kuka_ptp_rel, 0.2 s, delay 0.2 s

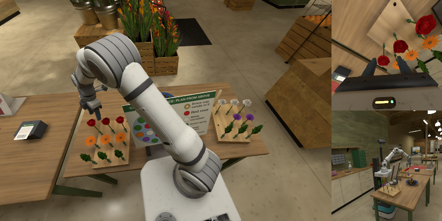R joints -41 40 90 17 53 -101, 476 425 240, -16 18 -97, -76 -65 1, 59. Torso joints 608. Base. Head -14 54. Camera -5 133 830, 57 -14 -81, -24 -97 0

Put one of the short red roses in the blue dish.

PTP_REL {A1 -0.44, A2 0.62, A3 -0.03, A4 0.14, A5 -0.69, A6 0.18}
